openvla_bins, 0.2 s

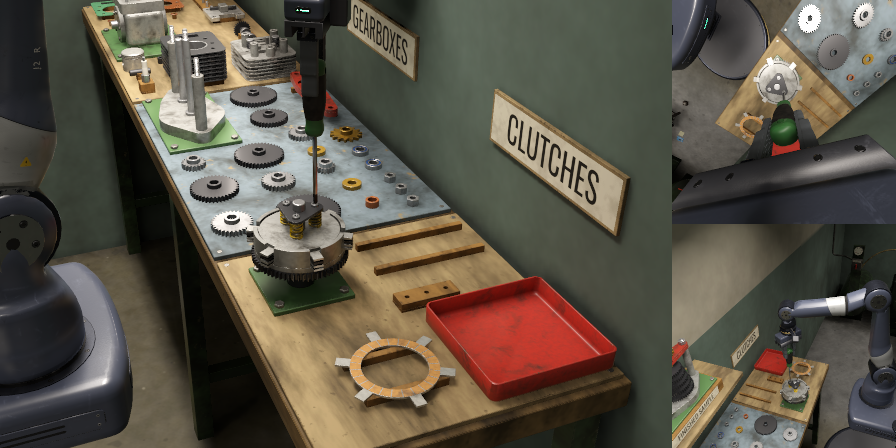R -29 -182 1114, -1 87 50, 18 -49 85, 31. Base. Camera 715, 0 -86 -51

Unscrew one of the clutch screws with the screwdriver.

129 127 128 128 201 171 49 128 128 128
